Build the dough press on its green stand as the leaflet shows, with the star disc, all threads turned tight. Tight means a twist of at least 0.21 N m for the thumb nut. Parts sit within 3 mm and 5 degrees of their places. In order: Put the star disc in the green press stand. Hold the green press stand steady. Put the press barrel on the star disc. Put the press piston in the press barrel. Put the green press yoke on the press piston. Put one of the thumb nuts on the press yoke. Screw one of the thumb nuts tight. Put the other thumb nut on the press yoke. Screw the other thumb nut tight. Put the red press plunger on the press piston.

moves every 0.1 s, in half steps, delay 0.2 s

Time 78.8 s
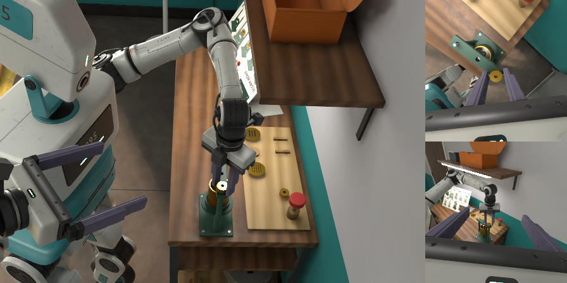C547 R473656375574527562562507422128e415708307 L524736429500600500586501448037e512663503

hold
L500500500500502500463
hold
hold
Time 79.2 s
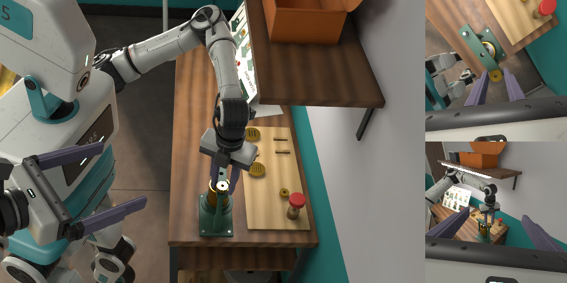C547 R473656375574527562562507422128e415708307 L524736429500600500590501457037e512662503

hold
L500500500500508500500
L500500500500546500500
L500500500500588500500
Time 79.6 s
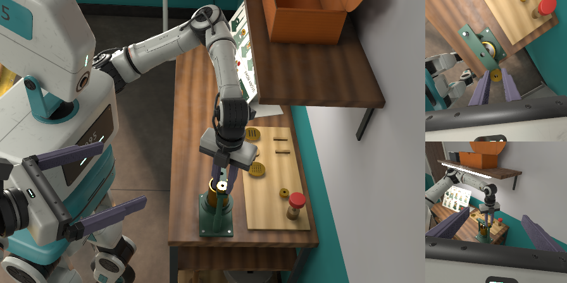C547 R473656375574527562562507422128e415708307 L524736430500600500590501456027e512663503

L500500500500604500500
L500500500500608500500
L500500500500608500500
L500500500500608500500
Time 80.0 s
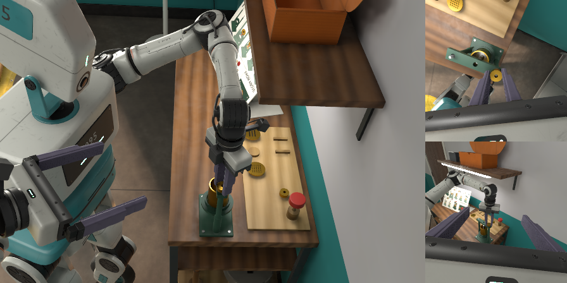C547 R473656375574527562562507422128e415708307 L524736429500600501544501410027e514666503

L500500500498608501500e505514502
L499502503498610501500
L499502503500610500500
L499502503501608502500
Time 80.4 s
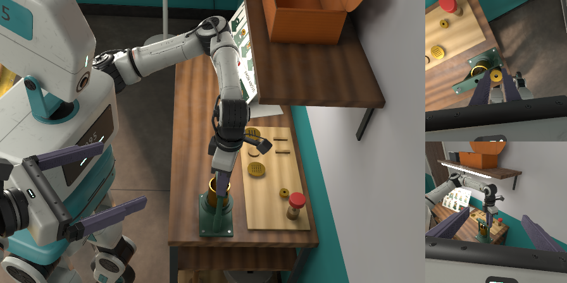C547 R473657375574527562562507422128e415708307 L524736429500600500463500407027e516670504

L499502503501608502500
L501502502501608502500
L502502504501608502500e504512500
L502502504500608500500
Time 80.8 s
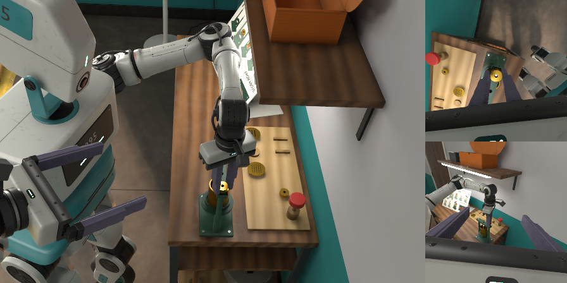C547 R473656375574527562562507422128e415708307 L524736429500600500403500475027e518676504

L502502504500608500500
L502502504500610500500
L502502504500610500500
L504502503500608500500e503510501
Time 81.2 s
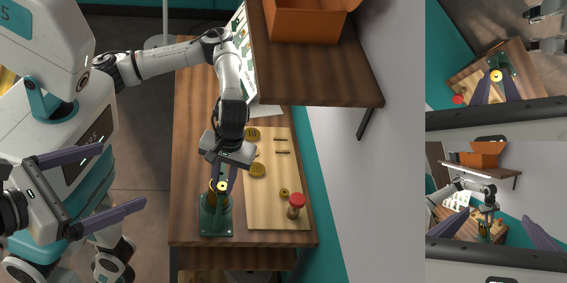C547 R473656375574527562562507422128e415708307 L524736429500600500411500546027e518678503

L504502503500608500500
L504502503500608500500
L504502503500608500500
L504502503500608500500
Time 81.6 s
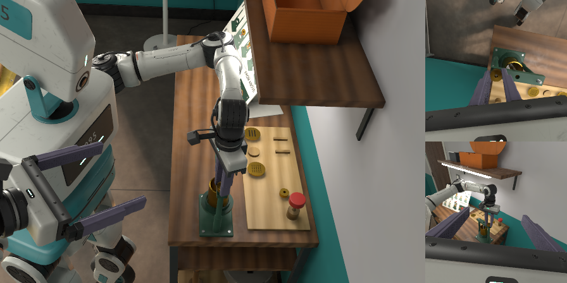C547 R473656375574527562562507422128e415708307 L524736429500600500486500599027e519682503

L504502503500608500500
L503502501500608500500e501504497
L504502500500608500500
L503502501500600500500
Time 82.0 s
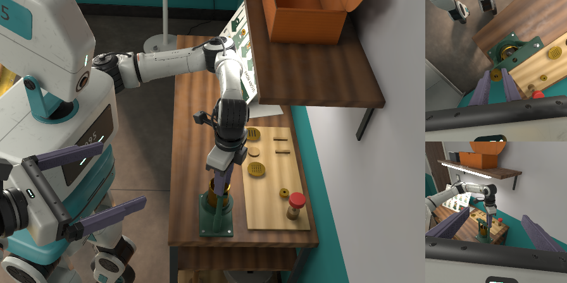C547 R473656375574527562562507422128e415708307 L524736429500600500555500583027e520685503

L503502501500562500500
L503502501500522500500
hold
hold
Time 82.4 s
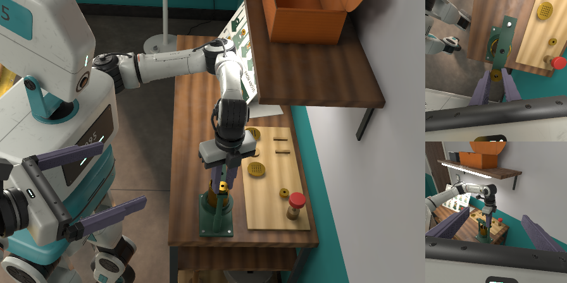C547 R473656375574527562562507422128e415708307 L524736430500600500592500538027e520686502

L502502499500498500510
hold
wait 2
L502500499500492500500
L500500500500454500500
